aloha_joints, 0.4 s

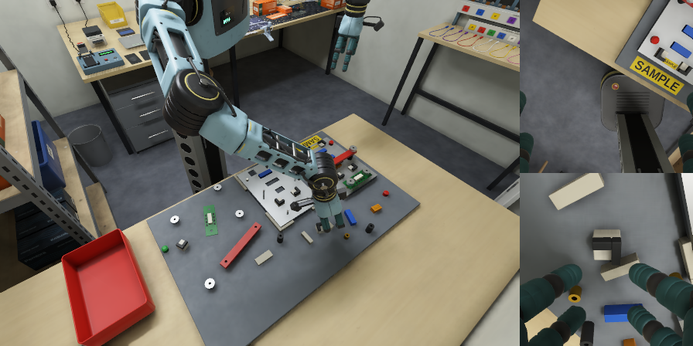R joints 68 46 -103 69 87 -42 -100, 558 -292 72, 23 15 -96, -57 82 -1, 33, tips 19 -25 131, 19 24 131, -19 24 131, -19 -24 131. L joints 96 52 -97 113 -87 87 -29, 436 183 315, 0 0 -100, 0 -100 0, 112, tips 19 66 131, 19 -66 131, -19 -66 131, -19 66 131. Torso joints 866. Base. Camera 550 -733 716, -29 60 -75, 91 42 -1
[1.679, 0.907, -1.685, 1.976, -1.522, 1.517, -0.506, 1.00, 0.019, 0.066, 0.131, 0.019, -0.066, 0.131, -0.019, -0.066, 0.131, -0.019, 0.066, 0.131, 1.181, 0.803, -1.789, 1.205, 1.525, -0.735, -1.749, 0.29, 0.019, -0.025, 0.131, 0.019, 0.024, 0.131, -0.019, 0.024, 0.131, -0.019, -0.024, 0.131, 0.866, 0.000, 0.000, 0.000]

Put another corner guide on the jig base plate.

[1.679, 0.907, -1.685, 1.976, -1.522, 1.517, -0.506, 1.00, 0.019, 0.066, 0.131, 0.019, -0.066, 0.131, -0.019, -0.066, 0.131, -0.019, 0.066, 0.131, 1.107, 0.732, -1.765, 1.077, 1.568, -0.693, -1.819, 0.22, 0.019, -0.021, 0.131, 0.019, 0.019, 0.131, -0.019, 0.019, 0.131, -0.019, -0.019, 0.131, 0.866, 0.000, 0.000, 0.000]
